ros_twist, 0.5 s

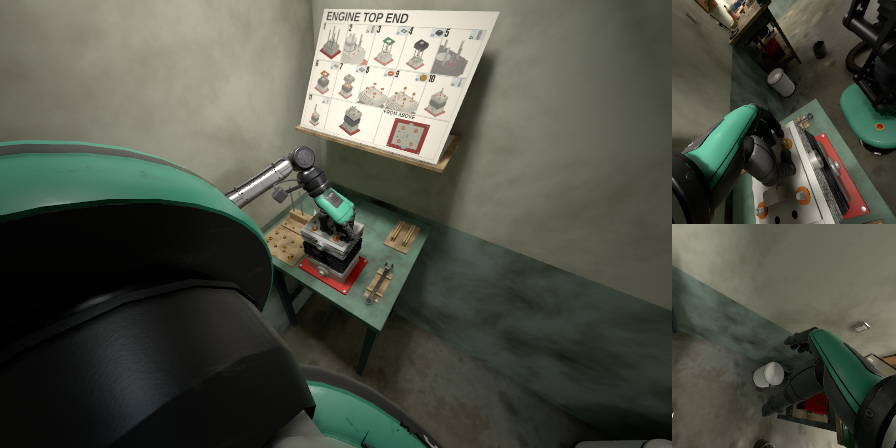R 378 -439 493, 0 0 -100, 100 0 0, 96, tips 15 -12 123, 21 106 124, 4 106 125, -13 107 122, -28 104 102. L 352 328 187, 0 0 -100, -21 98 0, 10, tips 17 -29 106, 18 -65 108, 6 -43 74, -10 -40 66, -21 -39 60. Base. Head 43 45. Camera 63 56 641, 51 48 -71, 68 -73 -1

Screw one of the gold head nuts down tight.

right_twist: {linear: {x: 0.000, y: 0.000, z: 0.000}, angular: {x: 0.00, y: 0.00, z: 0.00}}
right_gripper: {position: 0.096}
right_thumb: {thumb_x: 0.000, thumb_y: 0.000, thumb_z: 0.000}
right_index: {index_x: 0.000, index_y: 0.000, index_z: 0.000}
right_middle: {middle_x: 0.000, middle_y: 0.000, middle_z: 0.000}
right_ring: {ring_x: 0.000, ring_y: 0.000, ring_z: 0.000}
right_little: {little_x: 0.000, little_y: 0.000, little_z: 0.000}
left_twist: {linear: {x: -0.003, y: 0.006, z: -0.001}, angular: {x: -0.01, y: 0.01, z: 1.91}}
left_gripper: {position: 0.010}
left_thumb: {thumb_x: 0.000, thumb_y: 0.000, thumb_z: 0.000}
left_index: {index_x: 0.000, index_y: 0.000, index_z: 0.000}
left_middle: {middle_x: 0.000, middle_y: 0.000, middle_z: 0.000}
left_ring: {ring_x: 0.000, ring_y: 0.000, ring_z: 0.000}
left_little: {little_x: 0.000, little_y: 0.000, little_z: 0.000}
cmd_vel: {linear: {x: 0.000, y: 0.000}, angular: {z: 0.000}}
head: {pan: 0.00, tilt: 0.00}
